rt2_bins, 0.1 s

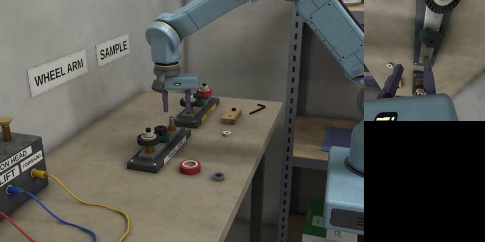R 596 129 965, 1 0 -100, 94 35 1, 46. Camera 190 1119 1337, 33 -87 -36, -94 -34 -3

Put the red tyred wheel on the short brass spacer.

0 119 143 125 128 128 128 43
